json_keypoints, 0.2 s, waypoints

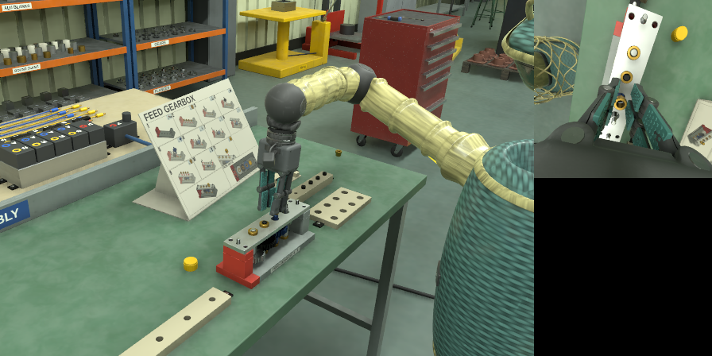R 577 -34 959, 4 10 -99, 94 -33 1, 21. Base. Camera 305 977 1527, 25 -87 -44, -95 -29 4
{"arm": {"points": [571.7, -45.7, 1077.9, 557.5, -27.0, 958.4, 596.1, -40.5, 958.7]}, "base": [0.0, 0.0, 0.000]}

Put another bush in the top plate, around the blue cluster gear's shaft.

{"arm": {"points": [571.9, -46.0, 1073.7, 567.5, -30.8, 954.3, 586.5, -37.4, 954.5]}, "base": [-0.1, 0.0, 0.000]}
